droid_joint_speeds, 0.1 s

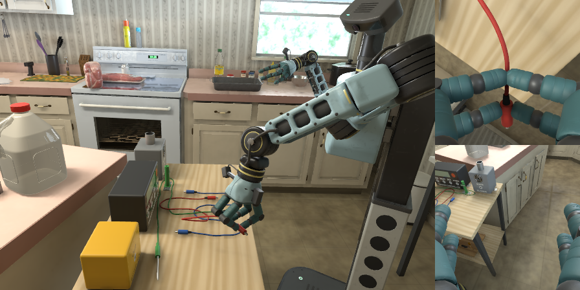R joints 21 39 26 122 -88 89 -108, 465 -269 343, 60 72 -36, 76 -65 -4, 112, tips 19 -66 131, 19 66 131, -19 66 131, -19 -66 131. L joints 40 140 -70 136 88 -47 72, 228 528 116, 12 25 -96, -43 -86 -28, 0, tips 19 6 109, 19 -7 109, -19 -12 108, -19 10 108. Torso joints 699. Base. Camera -5 1040 567, 45 -81 -39, -87 -50 4

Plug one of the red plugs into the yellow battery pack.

[0.01, 0.01, -0.01, 0.00, 0.00, 0.00, 0.01, 0.00, 0.000, 0.000, 0.000, 0.000, 0.000, 0.000, 0.000, 0.000, 0.000, 0.000, 0.000, 0.000, 0.29, 0.13, -0.24, -0.15, 0.02, -0.14, -1.73, 1.00, 0.000, 0.000, 0.000, 0.000, 0.000, 0.000, 0.000, 0.000, 0.000, 0.000, 0.000, 0.000, -0.003, 0.000, 0.000, 0.00]
